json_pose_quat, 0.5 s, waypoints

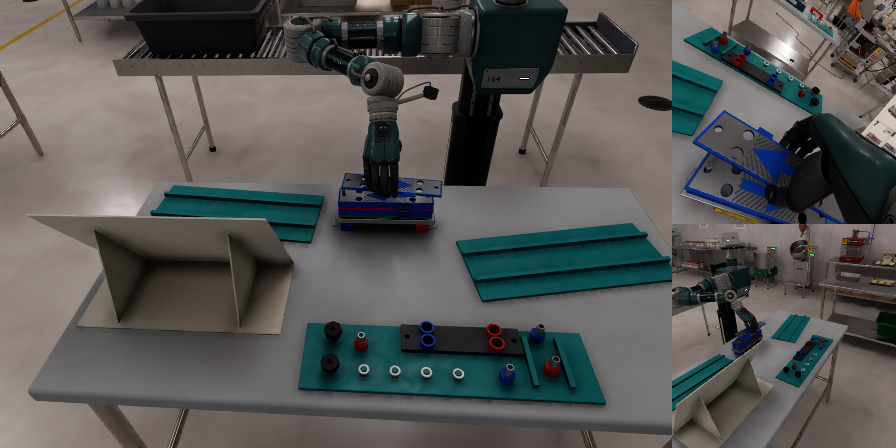R 424 -281 143, 1 12 -99, 100 -9 0, 51, tips 15 13 124, 21 78 125, 4 78 126, -13 78 121, -28 74 110. Base. Camera 1254 -325 751, -75 -8 -66, -7 100 -4
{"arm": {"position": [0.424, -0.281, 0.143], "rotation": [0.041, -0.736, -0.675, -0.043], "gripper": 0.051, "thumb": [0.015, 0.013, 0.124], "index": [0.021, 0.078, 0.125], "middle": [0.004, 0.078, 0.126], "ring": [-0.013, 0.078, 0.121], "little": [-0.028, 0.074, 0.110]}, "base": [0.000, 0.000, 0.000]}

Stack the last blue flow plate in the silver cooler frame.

{"arm": {"position": [0.397, -0.294, 0.134], "rotation": [0.043, -0.707, -0.705, -0.038], "gripper": 0.036, "thumb": [0.016, 0.036, 0.120], "index": [0.020, 0.066, 0.123], "middle": [0.004, 0.071, 0.124], "ring": [-0.012, 0.076, 0.121]}}
